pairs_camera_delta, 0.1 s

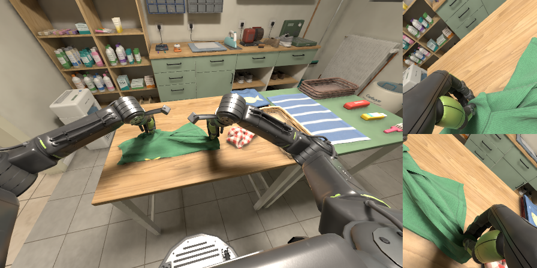R 45 11 563, 2 74 67, -22 -65 73, 0, tips 15 45 121, 19 59 125, 4 57 125, -12 52 122, -28 54 110. L -220 -9 608, -1 70 72, 21 70 -68, 0, tips 16 -47 120, 21 -61 125, 4 -56 123, -13 -55 122, -28 -57 109. Base. Head -12 45. Camera 471, 0 -71 -71

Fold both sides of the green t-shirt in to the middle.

R: position x=+0 y=+0 z=-1 thumb thumb_x=+4 thumb_y=+24 thumb_z=-13 index index_x=+1 index_y=-19 index_z=-8 middle middle_x=+0 middle_y=-8 middle_z=-3 ring ring_x=+0 ring_y=+1 ring_z=+0 little little_x=+0 little_y=+0 little_z=+0 | L: position x=+0 y=-1 z=-3 thumb thumb_x=+3 thumb_y=-22 thumb_z=-12 index index_x=-1 index_y=+20 index_z=-8 middle middle_x=+0 middle_y=+5 middle_z=-2 ring ring_x=+0 ring_y=+0 ring_z=+0 little little_x=+0 little_y=+0 little_z=+0 | base forward=+0 left=+0 turn_left=+0.0
